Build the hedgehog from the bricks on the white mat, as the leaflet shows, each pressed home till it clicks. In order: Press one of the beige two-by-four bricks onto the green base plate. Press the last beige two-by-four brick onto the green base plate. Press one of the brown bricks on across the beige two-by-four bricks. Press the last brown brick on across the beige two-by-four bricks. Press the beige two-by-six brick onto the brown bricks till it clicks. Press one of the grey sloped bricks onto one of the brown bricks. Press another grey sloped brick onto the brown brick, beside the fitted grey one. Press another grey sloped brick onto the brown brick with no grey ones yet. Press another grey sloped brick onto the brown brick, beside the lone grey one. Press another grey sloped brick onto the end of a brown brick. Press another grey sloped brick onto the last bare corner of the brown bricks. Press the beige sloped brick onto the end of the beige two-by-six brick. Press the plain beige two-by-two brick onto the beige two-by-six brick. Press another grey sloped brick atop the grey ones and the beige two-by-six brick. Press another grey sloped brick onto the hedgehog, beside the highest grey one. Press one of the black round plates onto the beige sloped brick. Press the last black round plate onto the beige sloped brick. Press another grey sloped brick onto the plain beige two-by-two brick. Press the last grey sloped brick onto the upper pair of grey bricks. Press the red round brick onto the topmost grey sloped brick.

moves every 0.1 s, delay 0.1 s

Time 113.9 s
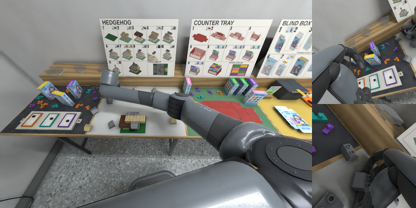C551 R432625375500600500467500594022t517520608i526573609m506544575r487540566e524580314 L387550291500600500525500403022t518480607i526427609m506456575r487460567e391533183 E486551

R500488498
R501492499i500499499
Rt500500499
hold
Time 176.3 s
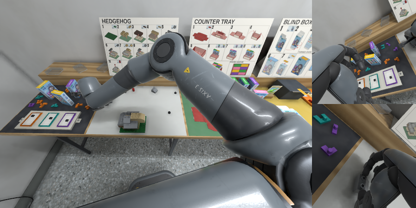C551 R428619357500600500498500600016t517524608i526568609m506544575r487540566e510533313 L387548291500600500525500403022t518480607i526427609m506456575r487460567e391533183 E486551

Rt501501499i500497499m500500499r500500499
Rt501506498i500493497m500500497r500500497
Rt501509497i499491495
R500493499t500506498i499493497m500500497r500500497
R500483499t500509498i499490497m500500497r500500497
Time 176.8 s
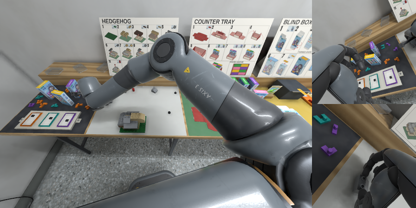C551 R428618357500600500498500600014t517524607i526566608m506544572r487540563e511532313 L387548291500600500525500403022t518480607i526427609m506456575r487460567e391533183 E486551

R503470498t501510497i499490496m500500497
R507458495500498500500t501511496i499488495m500500497r500500497e514470500
R515455486498489499500m500500497r500500497e528461502
R525459477496479498500e544461506
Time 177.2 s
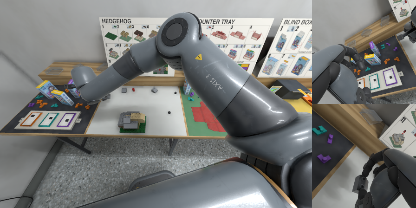C551 R430605355500600500495500600014t517524608i526566609m506544568r487540560e514525314 L387548291501600500525500403022t518480607i526427609m506456575r487460567e391533183 E486551

R531470472494470497500t502511496m500500497r500501498e553468507
R532482471493465496500e553479506
R532491470493464495500e549488505
R531495470493464494500m500501498r500501499e543493503
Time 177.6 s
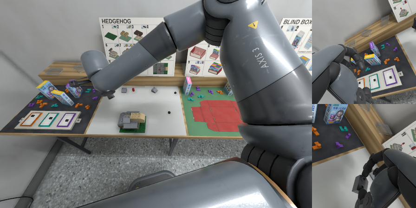C551 R445593341508599493446511583014t517525608i526566609m506544565r487541558e540510317 L387548291500600500525500403022t518480607i526427609m506456575r487460567e390533183 E486551

R530498470494463494500e537496501
R529500470495463493500
R527502473497466493500
R523504476498470494500
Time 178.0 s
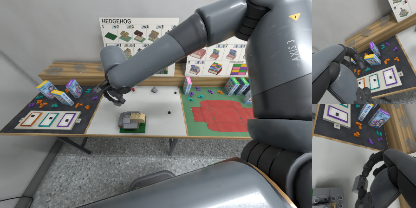C551 R457593330521598494415521549014t517525608i526566609m506545564r487542557e552508317 L387548291501600500525500403022t518480607i526427609m506456575r487460567e390533183 E486551

R518506481498477495500
R513508487499485496500
R508507493499493498500
R504503497e501498499
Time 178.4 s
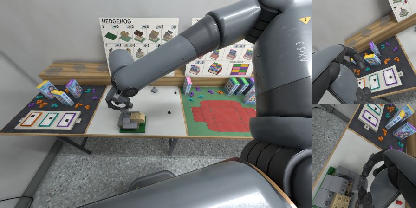C551 R465595322528596500406527521014t517525608i526566609m506545564r487542557e559510318 L387548291500600500525500403022t518480607i526427609m506456575r487460567e391533183 E486551

hold
hold
R499500499501498495500
R499501499503496491500
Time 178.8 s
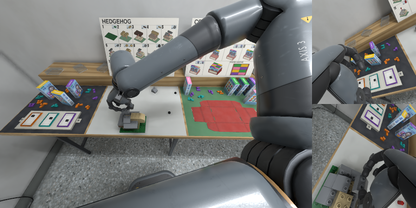C551 R465596322529596500406528521014t517525608i526566609m506545564r487542557e558510317 L387549291500600500525500403022t518480607i526427609m506456575r487460567e390533183 E486551

R499502499
R499504500501499498500
R501508500
R502511500
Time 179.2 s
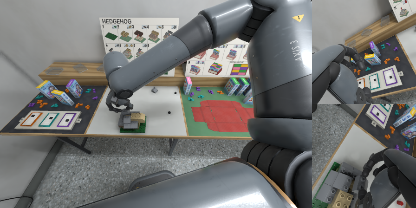C551 R465598322536593504408535518014t517525608i526566609m506545564r487542557e553510318 L387549291500600500525500403022t518480607i526427609m506456575r487460567e391533183 E486551

R501510498
R501508497
R501506498
R500504499
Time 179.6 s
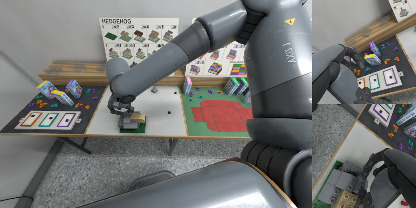C551 R465601321536593504408535518014t517524608i526566609m506545564r487542557e553511318 L387549291500600500525500403022t518480607i526427609m506456575r487460567e391533183 E486551

R500504500
R500503500
R501502500
R502502500
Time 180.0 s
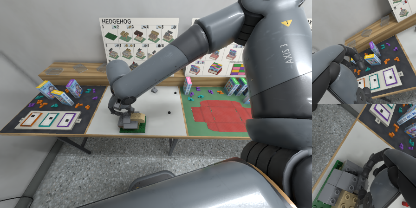C551 R465602322536593504408534518014t517524608i526566609m506545564r487542557e553512319 L387548291500600500525500403022t518480607i526427609m506456575r487460567e390533183 E486551

hold
hold
hold
R501500500t501506498i499494498
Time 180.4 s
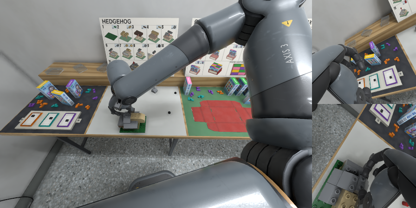C551 R466602321536593504408535518014t517524608i526566609m506545564r487542557e553512319 L387549291500600500525500403022t518480607i526427609m506456575r487460567e391533183 E486551

R501499500t499500500i500499500
Rt500499500i500501500
R500498500t500498500i500502500
R500494500t500497500i500503500
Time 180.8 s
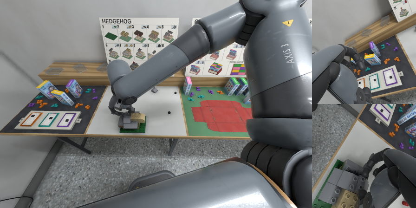C551 R466602321536593504408535518015t516524608i526566609m506545564r487542557e553511319 L387549291500600500525500403022t518480607i526427609m506456575r487460567e391533183 E486551

R499490500500500501500t500496500i500505500m500500501r500500501
R496490500500501505500i500506500m500499505r500499505e506495497
R493492500499501510500m500498507r500498506
R493498500499501513500t501499499m500499508r500498506
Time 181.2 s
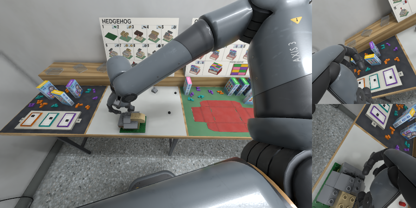C551 R464598321529596503406528519022t516520608i526573609m506544568r487541561e556510318 L387549291500600500525500403022t518480607i526427609m506456575r487460567e391533183 E486551

R494503501499501513500m500500506r500500505
R496507500499501510500m500500504
R497509500499500506500
R498508499m500500501r500500501
